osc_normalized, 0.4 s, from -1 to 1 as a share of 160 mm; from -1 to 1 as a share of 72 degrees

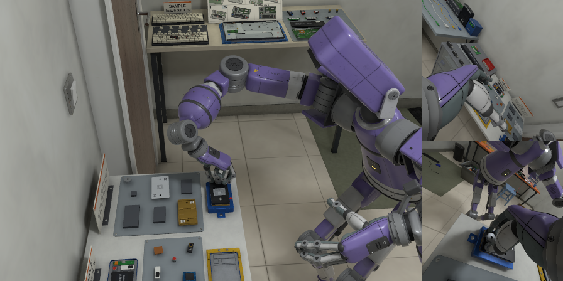R 474 -238 49, 0 1 -100, -81 58 0, 26, tips 15 26 125, 24 67 125, 6 67 125, -10 43 56. L 547 232 342, 18 -93 -31, -91 -28 31, 96, tips 15 12 123, 21 -106 124, 4 -106 125, -13 -107 122. Base. Camera 1032 613 1029, -41 -66 -63, -85 53 -1

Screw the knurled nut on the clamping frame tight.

[0.004, -0.006, -0.002, 0.000, -0.001, 0.688, 0.47, 0.001, 0.008, 0.000, 0.000, 0.000, 0.000, 0.000, 0.000, 0.000, 0.000, -0.010, 0.041, 0.000, 0.000, 0.000, 0.000, 0.000, 0.000, -1.00, 0.000, 0.000, 0.000, 0.000, 0.000, 0.000, 0.000, 0.000, 0.000, 0.000, 0.000, 0.000, 0.000, 0.000, 0.000]
